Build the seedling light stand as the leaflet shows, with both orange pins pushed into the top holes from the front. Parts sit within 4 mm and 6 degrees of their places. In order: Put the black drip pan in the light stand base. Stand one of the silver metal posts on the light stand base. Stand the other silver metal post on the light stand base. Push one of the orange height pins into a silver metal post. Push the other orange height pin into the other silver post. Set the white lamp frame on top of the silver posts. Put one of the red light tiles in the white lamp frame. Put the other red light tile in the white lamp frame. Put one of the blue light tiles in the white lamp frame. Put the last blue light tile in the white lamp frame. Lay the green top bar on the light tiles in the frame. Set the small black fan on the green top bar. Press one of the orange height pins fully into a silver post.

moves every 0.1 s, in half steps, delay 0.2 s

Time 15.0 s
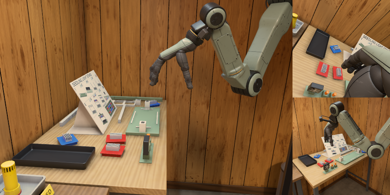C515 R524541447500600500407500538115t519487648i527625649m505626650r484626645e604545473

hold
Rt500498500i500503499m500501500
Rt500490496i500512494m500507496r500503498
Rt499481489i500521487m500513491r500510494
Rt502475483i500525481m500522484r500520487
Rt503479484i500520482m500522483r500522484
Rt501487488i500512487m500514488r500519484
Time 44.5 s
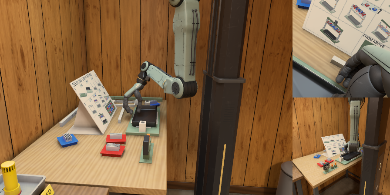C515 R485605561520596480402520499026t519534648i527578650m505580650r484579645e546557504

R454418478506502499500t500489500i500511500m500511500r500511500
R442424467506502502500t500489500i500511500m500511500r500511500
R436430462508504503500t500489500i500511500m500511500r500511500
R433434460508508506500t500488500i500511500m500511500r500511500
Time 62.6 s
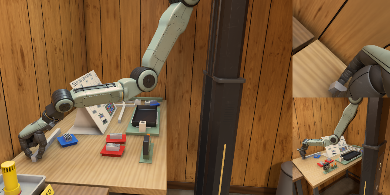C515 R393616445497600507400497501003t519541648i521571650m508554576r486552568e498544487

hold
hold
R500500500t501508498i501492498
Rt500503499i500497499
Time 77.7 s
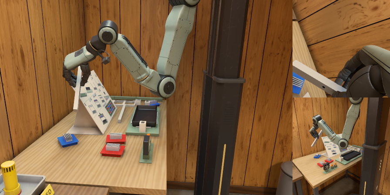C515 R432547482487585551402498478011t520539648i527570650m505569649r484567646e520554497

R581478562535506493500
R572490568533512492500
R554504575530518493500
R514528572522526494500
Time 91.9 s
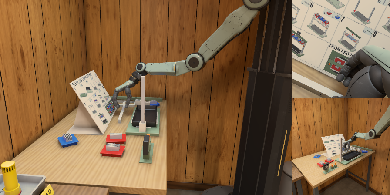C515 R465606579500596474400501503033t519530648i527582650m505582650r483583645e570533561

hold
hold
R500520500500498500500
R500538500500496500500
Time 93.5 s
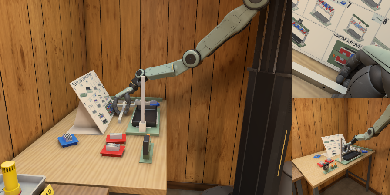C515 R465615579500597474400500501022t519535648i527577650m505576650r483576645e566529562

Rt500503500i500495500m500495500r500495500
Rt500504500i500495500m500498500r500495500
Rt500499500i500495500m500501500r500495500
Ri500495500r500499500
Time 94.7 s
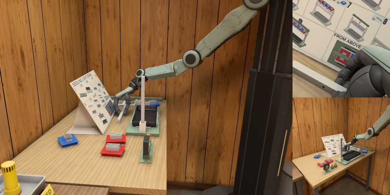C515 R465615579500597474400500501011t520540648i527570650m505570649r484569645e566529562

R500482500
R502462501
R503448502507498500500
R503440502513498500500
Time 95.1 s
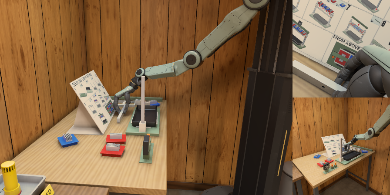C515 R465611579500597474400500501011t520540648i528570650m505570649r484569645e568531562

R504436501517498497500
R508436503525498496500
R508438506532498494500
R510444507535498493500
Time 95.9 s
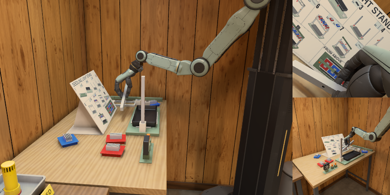C515 R469585584505599514400505500011t521540648i528571650m505570649r484569645e576540551

R529436511535496496500t499513496i499491497
R541430515535494496500
R549432518535494496500
R550442520535494496500
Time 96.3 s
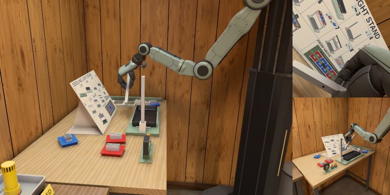C515 R476571587506591540400508498011t520540648i527571650m505570649r484569645e580543546

R549454518536496499500
R546468519536498502500
R545480520536500502500
R541490518536500502500
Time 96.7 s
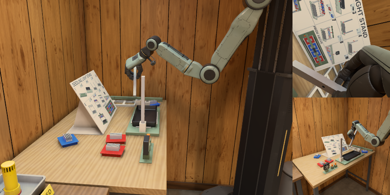C515 R486560593504578563400508498011t520540648i527570650m505570649r484569645e588548542

R538496516536500502500
R535502516536502502500
R534508515536502502500
R532516511534502501500
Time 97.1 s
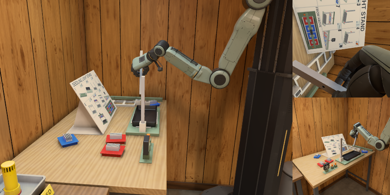C515 R495558598504558581400506500011t520540648i527570650m505570649r484569645e600553537

R529526511534504501500
R529540511534504501500
R524552511530502500500
R514554505518500499500
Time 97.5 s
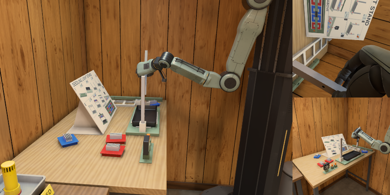C515 R502562601506535594400505504011t520540648i527571650m505570649r484569645e611556534

R507544500508500499500
R503524500
R500506500
R500500500500500500500
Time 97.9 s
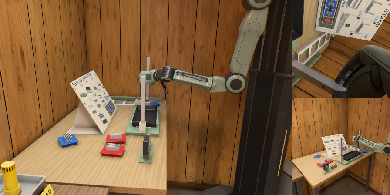C515 R504571602506526596400505505011t520540648i527570650m505570649r484568645e615556533

hold
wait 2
R500500500498496499500
R501504498
R501506498
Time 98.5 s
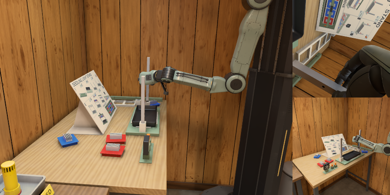C515 R504571602505526596400505504011t520540648i527571650m505570649r484568645e616556533

R500510500500498500500
R500510500
R500510500
R500510500
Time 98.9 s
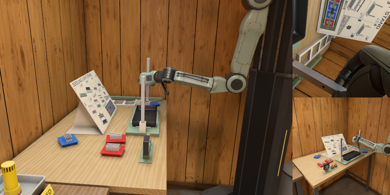C515 R504573602504527596400506502011t520540648i527571650m505570649r484568645e616557533

R500510500
R501510498t498513496m501495498
R501510498
R500512500
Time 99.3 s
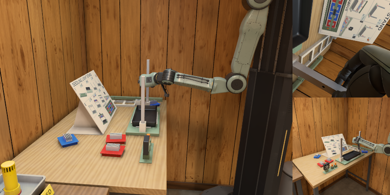C515 R504575602504527596400506502011t520540648i527570650m505570649r484569645e616557533

R500510500
R500508500
R500510500
R500512500
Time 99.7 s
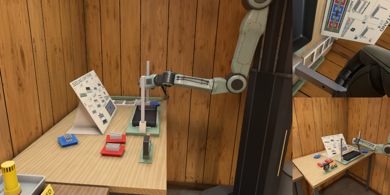C515 R504578602504527596400505502011t520540648i527570650m506570649r484568645e617557533

R500510500
R500510500
R500510500
R501510498
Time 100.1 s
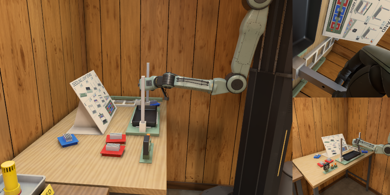C515 R504580602504527596400506502011t520540648i527570650m506570649r484569645e616556533

R501510498
R500510500
R500510500
R500510500
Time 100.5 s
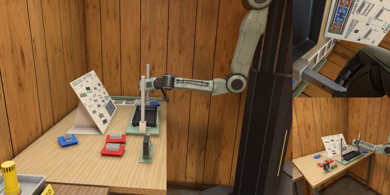C515 R504583601504527596400506502011t520540648i527570650m506570649r484568645e616556533

R500510500
hold
hold
Rt499511497m500496499
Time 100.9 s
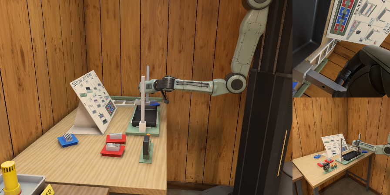C515 R504585602504527596400506502011t520540648i527570650m506570649r484569645e616556533

Rt499505499i500496499m500498500r500499500
Rt500500499i500501500m500500499r500501500
Rt500500499m500501500
Rt500500499i500501500r500501500
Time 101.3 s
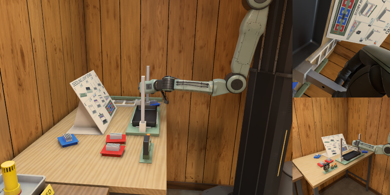C515 R504585602504527596400506502013t520539649i527571650m506570650r484569646e616556533

Rt500499500i500501500m500501500r500502500
Rt500498501i500502500m500502500r500503500
Rt500494501i500507500m500507500r500507500
Rm500507500r500509500
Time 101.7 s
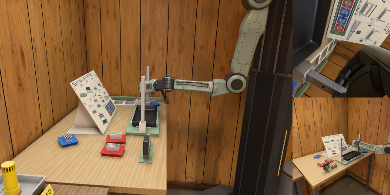C515 R504585602504527596400506502016t520537648i527573650m506571650r484571645e616556533

Rt500497500m500506500
hold
hold
hold
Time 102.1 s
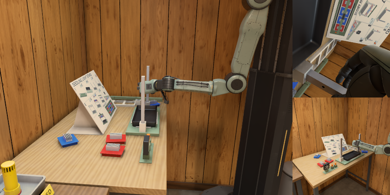C515 R504585602504527596400506502027t520533649i527579650m506579650r484580645e616556533

R500498490
R499494477
R500492473
R501492476
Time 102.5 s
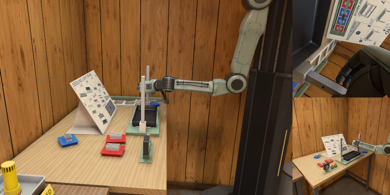C515 R504584599503527596400506502027t520533649i527579650m506579650r484580645e617557532

R500496483
hold
hold
hold
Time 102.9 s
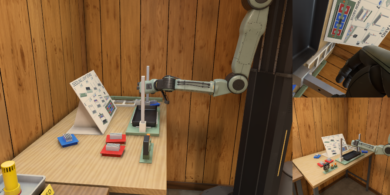C515 R504583595503527596400506502027t520533649i527579650m506579650r484580645e617557532

hold
Rt499497501i500505501m500502501
Rt499485502i501518503m500511502r500492496
Rt499469502i502530502m501528503r501473475
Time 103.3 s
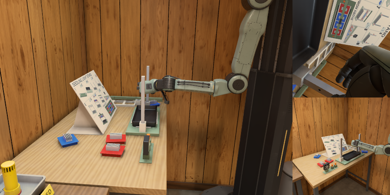C515 R504583596504527596400506502029t520532649i527580650m506579650r484580645e617557532

Rt500463499i503538498m502539500r502467450
Rt501469497i502526497m502532499r504480448
Rt501482496i502516496m502520497r502494464
Rr499502483
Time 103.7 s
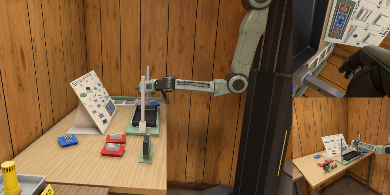C515 R504583596504527596400506502105t519495650i530620651m507617652r487547598e617557532

Rr500501492
Ri500501500
hold
hold
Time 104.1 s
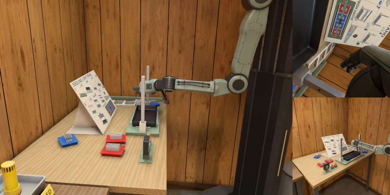C515 R504583596504527596400506502115t520487647i531626649m508625650r487548581e617557532

hold
hold
hold
hold
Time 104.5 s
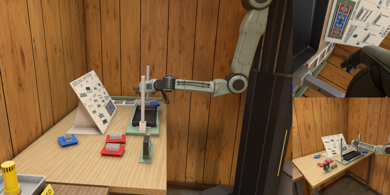C515 R504583596504527596400506502115t520487647i531625649m508625650r487548580e617557532

hold
R502502474494502501500t500507502i500498501m500498500
R506504445489504502500t500511502i500495501m500495500
R517504420485506504500t500513501i500492501m500491500
R526506407479508505500t500512500i500490500m500490500
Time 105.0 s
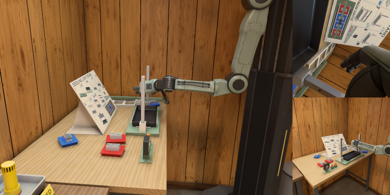C515 R504584592504530595400505503115t520490648i531624650m508624650r487548580e618557531

R537506403478508506500t500509500i500490500m500489500
R543506405478508506500t500509500i500490500m500489500
R545504406478510506500t500510500i500490500m500489500
R543504405478510506500t500511500i500490500m500489500
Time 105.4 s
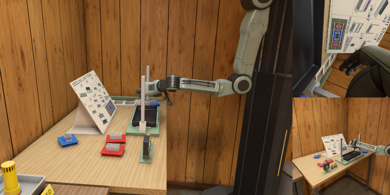C515 R511586571507544590400502507088t520505649i531611650m508612650r487548580e623557530

R540502403478508503500t500510500i500490500m500489500
R535502402477508501500t500509500i500490500m500489500
R529500400474508501500t500509500i500490500m500489500
R522498397473506503500t500508500i500489500m500489500
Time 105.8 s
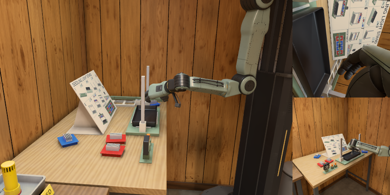C515 R520587549510558581401499513062t520517649i531598650m508598650r487548580e625557529

R517494396470506503500t500509500i500489500m500489500
R512492397469508505500t500503500i500494500m500495500
R506494398469510505500t500503500i500495500m500496500
R497494396471510506500t500500499m500499500
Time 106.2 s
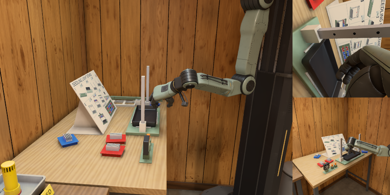C515 R525587526511573567401499517038t520527649i531585650m508584650r487548580e622557526

R480496399474508505500t500506499i500495499m500496499r500500498
R463498403476506505500t500502500i500499500m500499500r500500499
R447504411482502501500t500504499i500498499m500498499
R436510418487500500500t499499500i500502500m500501500r500500501
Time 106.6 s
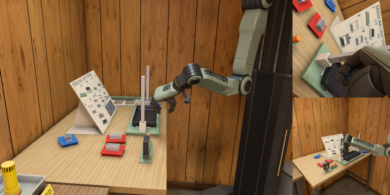C515 R522587503511586550403498523031t520530648i531580650m508581649r487548579e613555518

R433524428490500500500i500501500
R438540439492500501500
R459548462
R481544481497498500500
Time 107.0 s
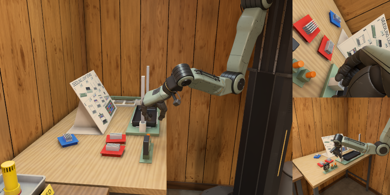C515 R509591485511590543403501524032t519531648i531581650m508581649r487548580e599550508

R495528494
hold
hold
hold
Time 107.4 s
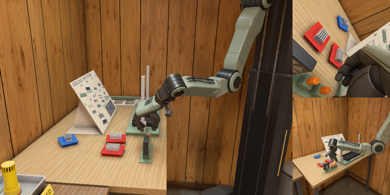C515 R505599481511590542403501524032t519530648i531581650m508581649r487548580e597549506

R500518503499500502500
R502536504
R500542503499500502500
R500536500
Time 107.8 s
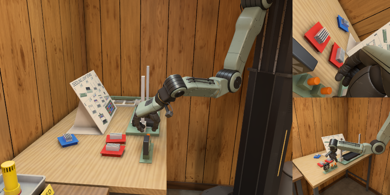C515 R505601482510591541403500524032t519530648i531581650m508581649r487548580e598549507

R500520500
hold
hold
Rt500501501i500498500m500499501
